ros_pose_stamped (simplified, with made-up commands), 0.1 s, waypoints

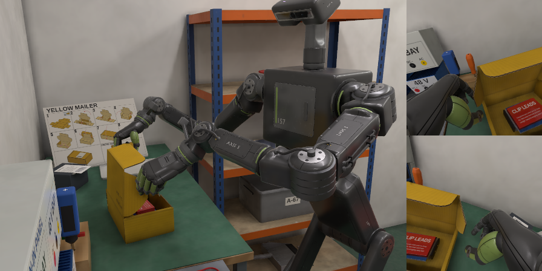R 494 -390 153, 20 35 -91, 96 -27 11, 14, tips 15 27 124, 15 67 126, 6 44 74, -10 40 66, -21 39 59. L 535 -95 155, 13 -43 -89, -99 2 -16, 14, tips 15 -26 124, 15 -67 125, 7 -43 74, -10 -41 66, -21 -40 59. Base. Camera 877 761 556, -50 -82 -27, -85 52 -3
right_pose: {position: {x: 0.4942, y: -0.3900, z: 0.1535}, orientation: {x: -0.772, y: -0.600, z: -0.192, w: 0.080}}
right_gripper: {position: 0.0137}
right_thumb: {thumb_x: 0.0152, thumb_y: 0.0267, thumb_z: 0.1243}
right_index: {index_x: 0.0154, index_y: 0.0670, index_z: 0.1256}
right_middle: {middle_x: 0.0059, middle_y: 0.0438, middle_z: 0.0745}
right_ring: {ring_x: -0.0100, ring_y: 0.0402, ring_z: 0.0662}
right_little: {little_x: -0.0211, little_y: 0.0391, little_z: 0.0594}
left_pose: {position: {x: 0.5352, y: -0.0947, z: 0.1550}, orientation: {x: 0.667, y: -0.708, z: 0.208, w: 0.102}}
left_gripper: {position: 0.0141}
left_thumb: {thumb_x: 0.0147, thumb_y: -0.0263, thumb_z: 0.1242}
left_index: {index_x: 0.0147, index_y: -0.0673, index_z: 0.1251}
left_middle: {middle_x: 0.0066, middle_y: -0.0435, middle_z: 0.0738}
left_ring: {ring_x: -0.0096, ring_y: -0.0406, ring_z: 0.0662}
left_little: {little_x: -0.0209, little_y: -0.0395, little_z: 0.0591}
base: {forward: 0.0000, left: 0.0000, turn_left: 0.000}

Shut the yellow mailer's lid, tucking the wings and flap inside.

right_pose: {position: {x: 0.5042, y: -0.3803, z: 0.1559}, orientation: {x: -0.766, y: -0.613, z: -0.181, w: 0.070}}
right_gripper: {position: 0.0138}
right_thumb: {thumb_x: 0.0151, thumb_y: 0.0268, thumb_z: 0.1243}
right_index: {index_x: 0.0151, index_y: 0.0667, index_z: 0.1255}
right_middle: {middle_x: 0.0059, middle_y: 0.0440, middle_z: 0.0748}
right_ring: {ring_x: -0.0101, ring_y: 0.0403, ring_z: 0.0653}
right_little: {little_x: -0.0216, little_y: 0.0391, little_z: 0.0596}
left_pose: {position: {x: 0.5352, y: -0.0947, z: 0.1547}, orientation: {x: 0.666, y: -0.707, z: 0.211, w: 0.110}}
left_gripper: {position: 0.0132}
left_thumb: {thumb_x: 0.0148, thumb_y: -0.0270, thumb_z: 0.1242}
left_index: {index_x: 0.0144, index_y: -0.0677, index_z: 0.1259}
left_middle: {middle_x: 0.0066, middle_y: -0.0434, middle_z: 0.0738}
left_ring: {ring_x: -0.0096, ring_y: -0.0406, ring_z: 0.0655}
left_little: {little_x: -0.0215, little_y: -0.0395, little_z: 0.0585}
base: {forward: -0.0002, left: 0.0003, turn_left: 0.000}
